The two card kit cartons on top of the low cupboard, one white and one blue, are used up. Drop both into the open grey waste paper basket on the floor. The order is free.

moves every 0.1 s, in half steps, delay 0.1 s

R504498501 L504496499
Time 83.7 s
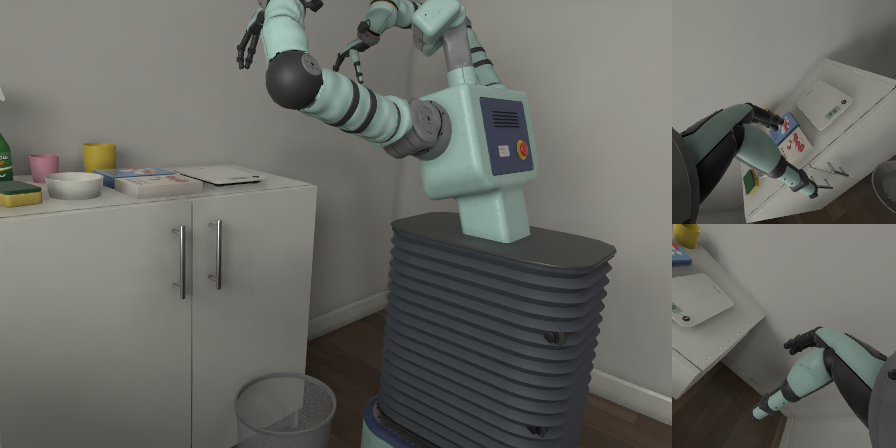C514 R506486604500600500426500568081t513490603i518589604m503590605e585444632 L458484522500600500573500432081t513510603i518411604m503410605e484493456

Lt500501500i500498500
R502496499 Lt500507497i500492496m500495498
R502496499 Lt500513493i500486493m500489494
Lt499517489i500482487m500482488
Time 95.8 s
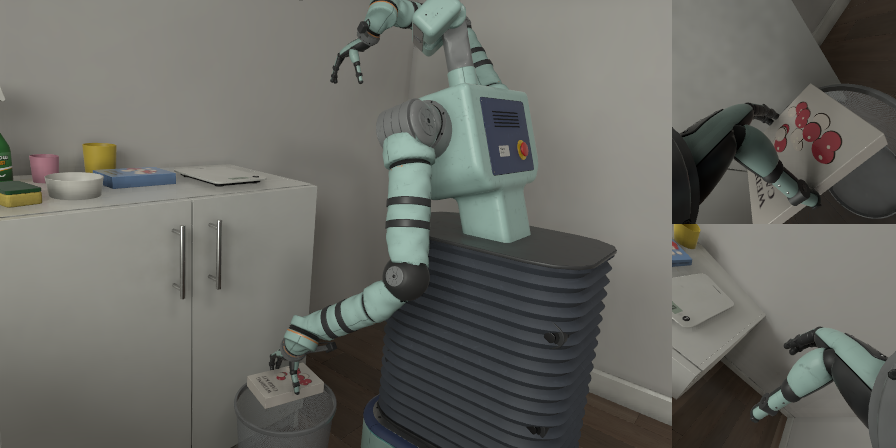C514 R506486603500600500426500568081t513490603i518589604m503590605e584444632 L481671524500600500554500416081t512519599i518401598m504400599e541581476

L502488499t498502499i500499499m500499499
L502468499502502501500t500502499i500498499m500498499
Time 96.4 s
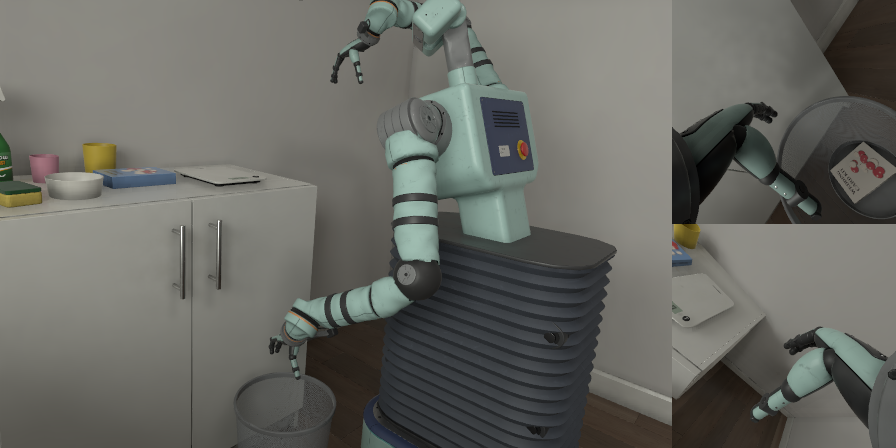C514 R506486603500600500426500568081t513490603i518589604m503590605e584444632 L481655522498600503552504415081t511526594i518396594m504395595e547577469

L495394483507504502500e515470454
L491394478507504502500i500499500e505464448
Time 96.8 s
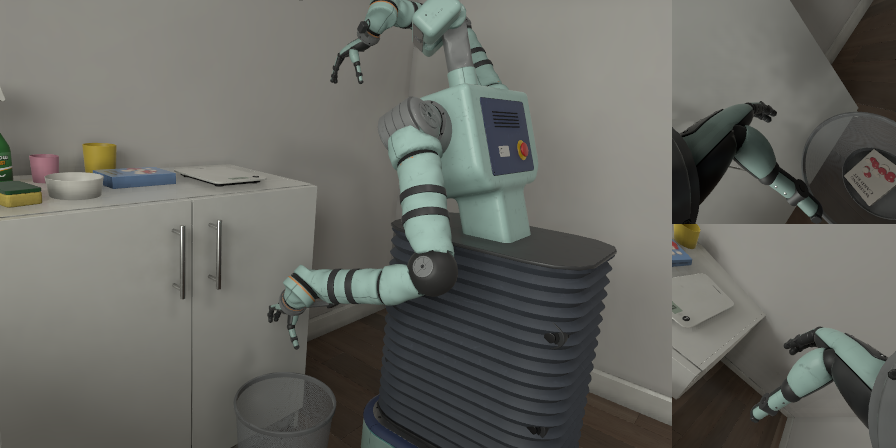C514 R506486603500600500426500568081t513490603i518589604m503590605e584444632 L479633518495600507550509414081t513526593i518395594m504394595e550569458

L486396467507506504500e487450443
L481398464509506503500e481446445
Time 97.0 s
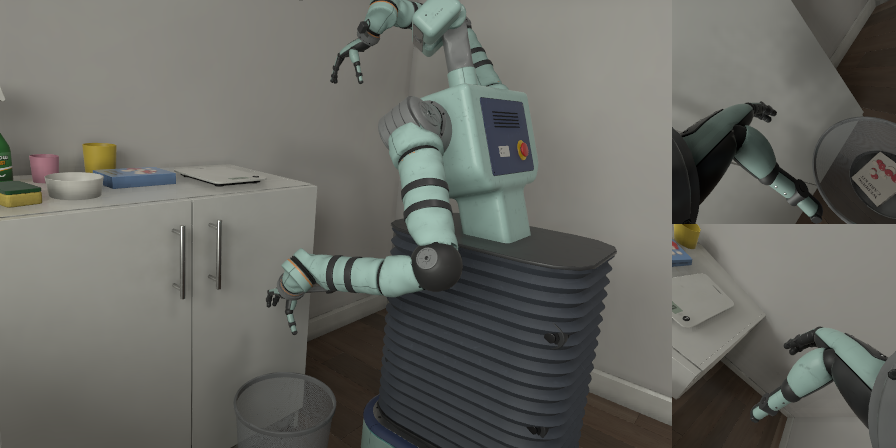C514 R506486603500600500426501568081t513490603i518589604m503590605e584444632 L477621514494599510548512413081t513526593i518394594m504394595e549563452

L476400463509506503500e475444447
L469404461510506505500e470444451
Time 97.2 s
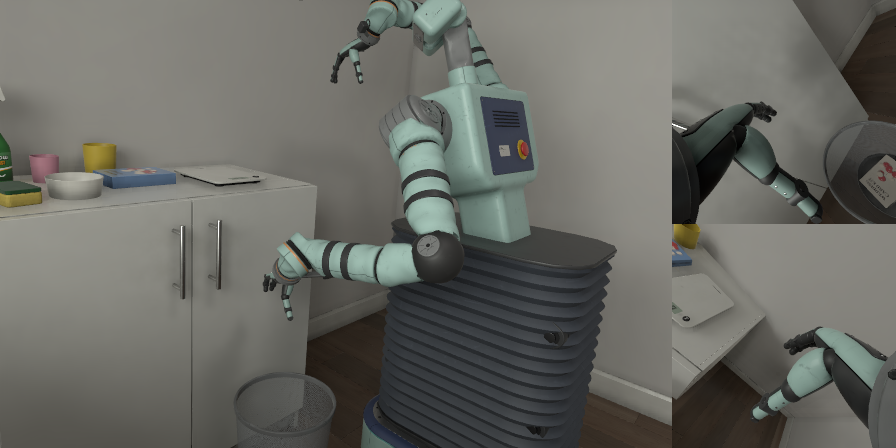C514 R506486603500600500426500568081t513490603i518589604m503590605e584444632 L474611510493599513546515412081t513526593i518394594m504394595e547557446

L463406461512506505500e468444457
L459406462512508505500e468448464
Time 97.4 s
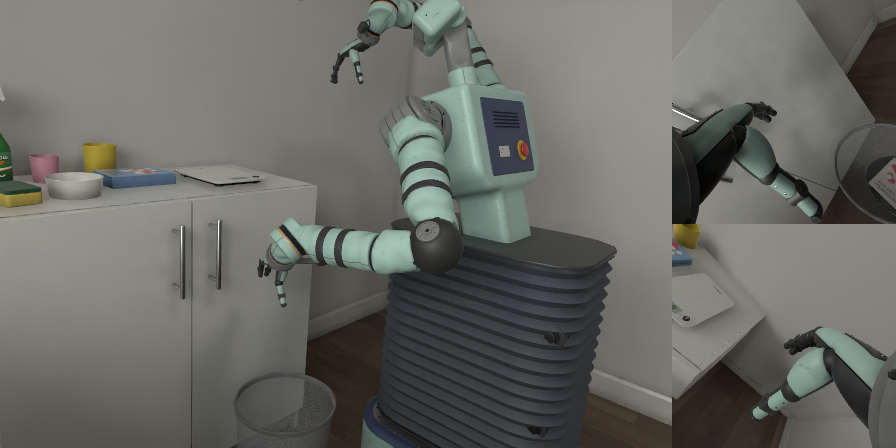C514 R506486603500600500426501568081t513490603i518589604m503590605e584444632 L470601506492598517543519412081t513526593i518394594m504394595e544551441

L457408461512508505500e467458474
L452410460514508504500
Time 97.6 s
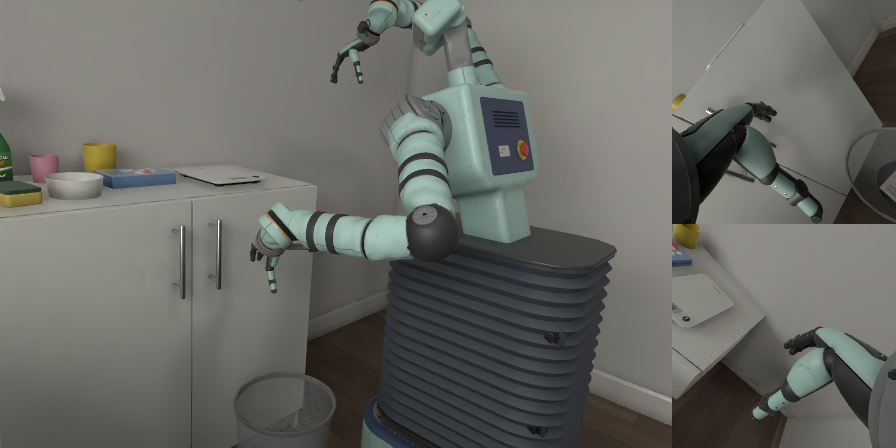C514 R506486603500600500426501568081t513490603i518589604m503590605e584444632 L466591502491597522540523412081t513526593i518394594m504394595e541546437

L448410459514508506500
L446412460514508506500
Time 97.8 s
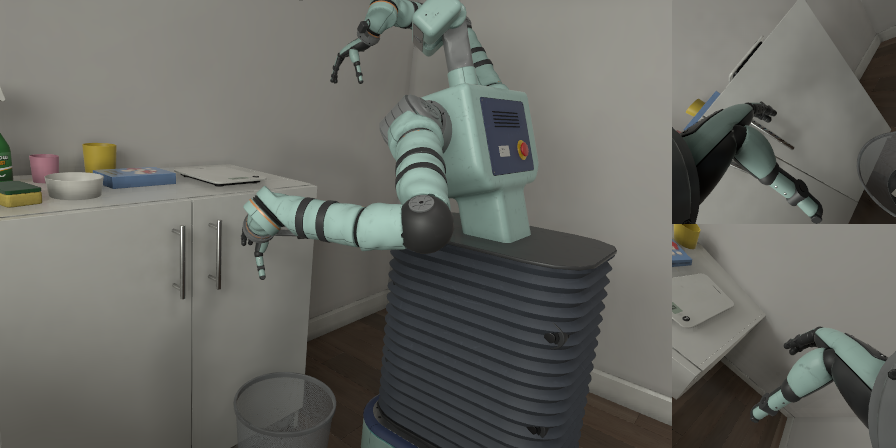C514 R506486603500600500426500568081t513490603i518589604m503590605e584444632 L460582498490596527537529412081t513526593i518394594m504394595e537542436

L446414460514510506500
L444414461514510506500
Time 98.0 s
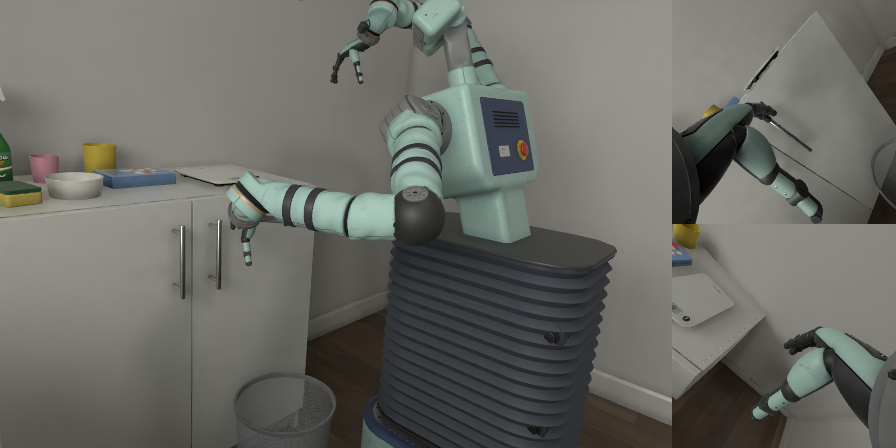C514 R506486603500600500426500568081t513490603i518589604m503590605e584444632 L454573494489594532533534412081t513526593i518394594m504394595e533539435

L442416461514508506500
L438416467514508504500
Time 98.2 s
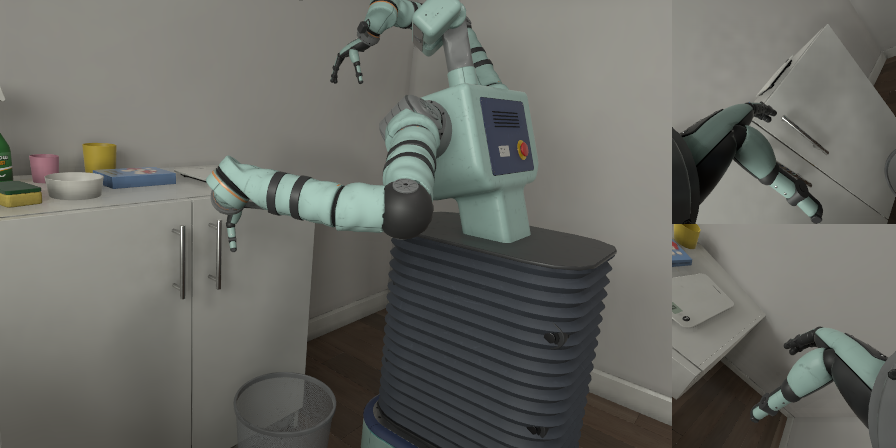C514 R506486603500600500426500568081t513490603i518589604m503590605e584444632 L447564490489592538529539413081t513526593i518394594m504394595e527537434

L434416476511506503500
L431418487509502503500
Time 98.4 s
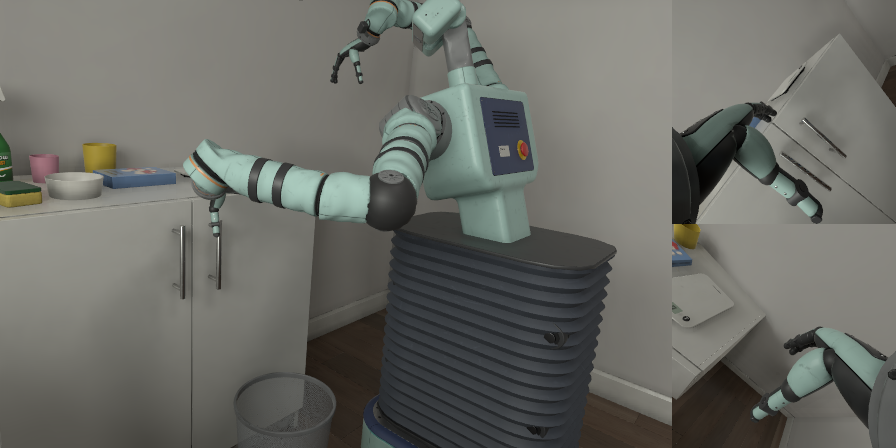C514 R506486603500600500426500568081t513490603i518589604m503590605e585444632 L440555487489590542526543414081t513526593i518394594m504394595e519533435

L429422499507500502500e421480522
L424430517502496501500e416492534
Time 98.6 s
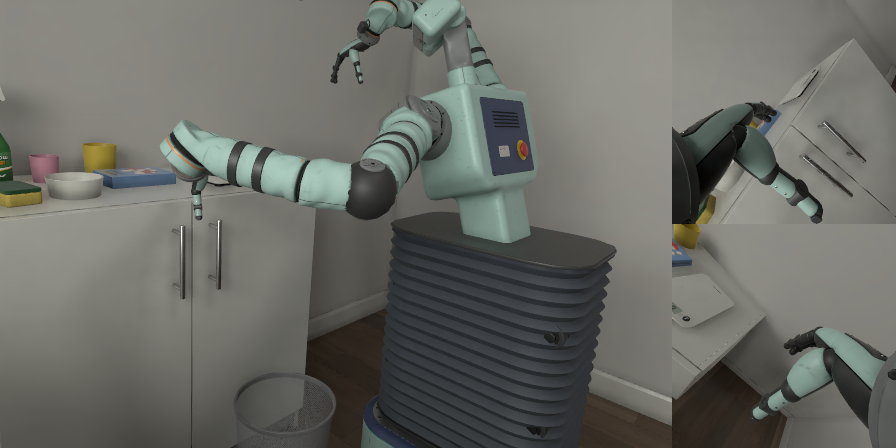C514 R506486603500600500426500568081t513490603i518589604m503590605e585444632 L432547487489589545526546415081t513526593i518394594m504394595e511531437

L423436534498492499500e416484538
L425446550493488496500
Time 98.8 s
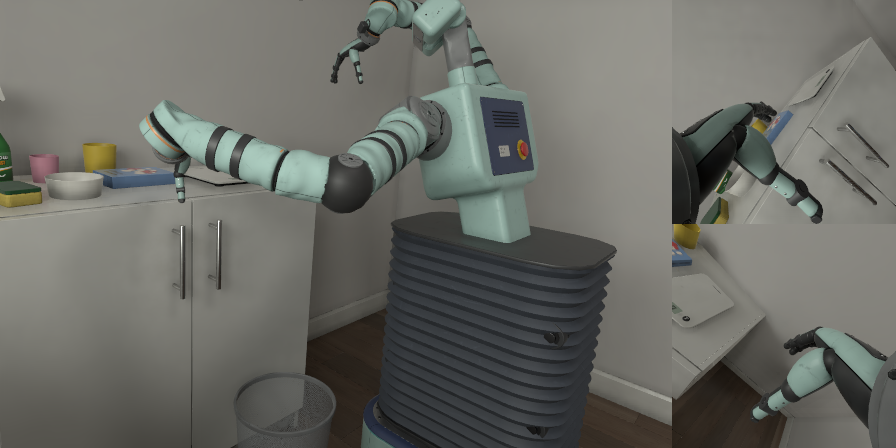C514 R506486603500600500426500568081t513490603i518589604m503590605e585444632 L423540490489589544528545415081t513526593i518394594m504394595e502529441

L428456564490484495500
L432468577488480495500
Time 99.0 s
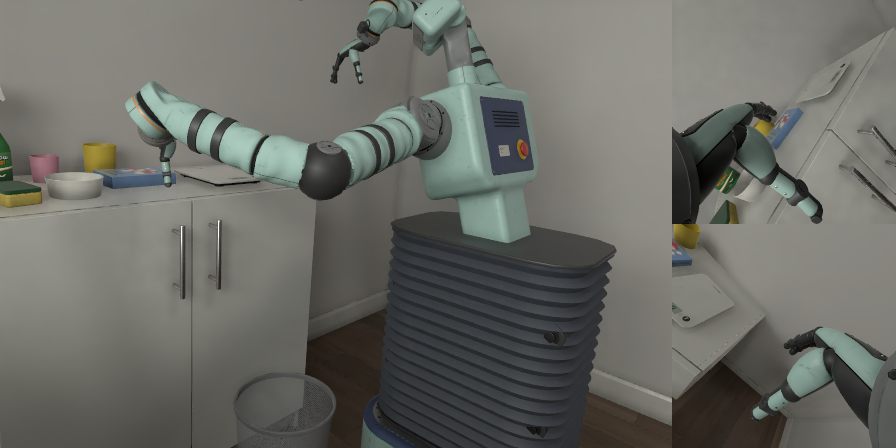C514 R506486603500600500426500568081t513490603i518589604m503590605e585444632 L415536497490591540534541415081t513526593i518394594m504394595e494523445

L438478586486480494500
L442484591483478493500
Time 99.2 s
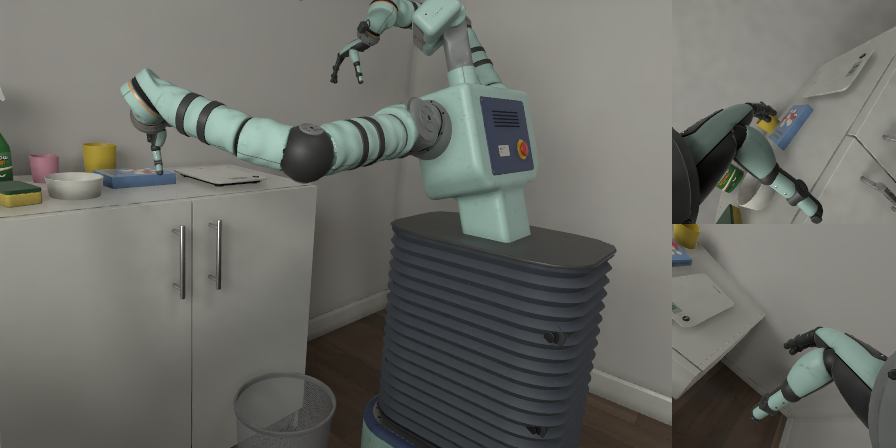C514 R506486603500600500426500568081t513490603i518589604m503590605e585444632 L408534506490593534541535416081t513526593i518394594m504394595e487517449

L446490592483478493500e444416555
L456494580484480495500e454422556
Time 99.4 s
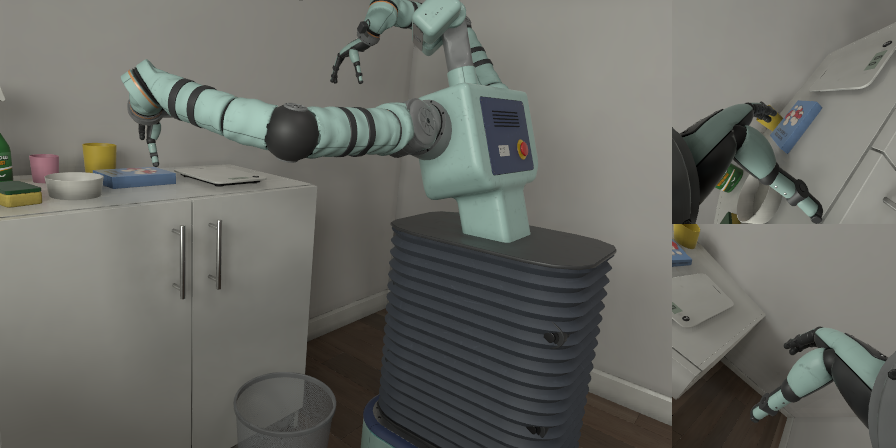C514 R506486603500600500426500568081t513490603i518589604m503590605e585444632 L402534516492596527548528417081t513526593i518394594m504394595e481508455

L464494565486482496500e460458554
Re496502499 L466492559489484497500e455502558
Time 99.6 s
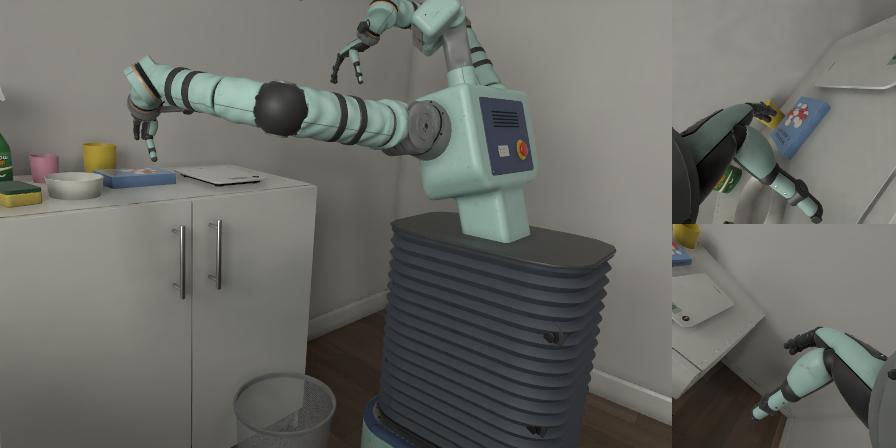C514 R506486604500600500426500568081t513490603i518589604m503590605e585443632 L397534523493597521554522419081t513526593i518394594m504394595e477502461

Re496504499 L460496567488482495500e446534575
L454498581485480492500e440540598
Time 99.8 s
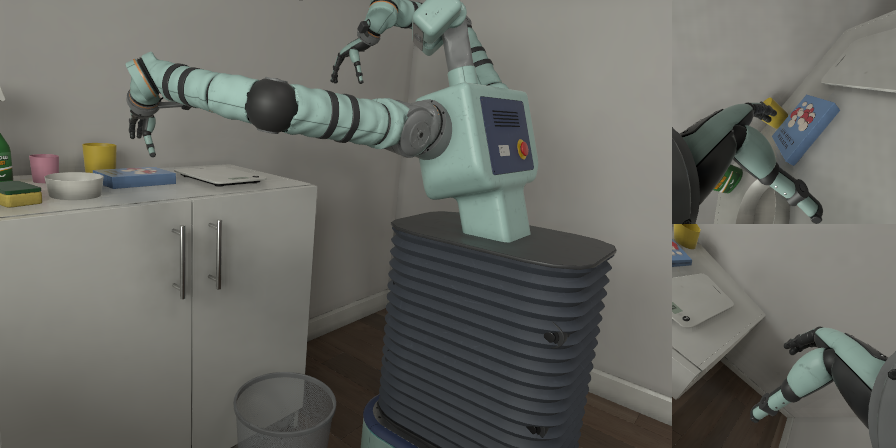C514 R506486603500600500426500568081t513490603i518589604m503590605e585444632 L393534530494599516560516422081t513526593i518394594m504394595e471506469

L453500592483480493500
L454506596481480493500
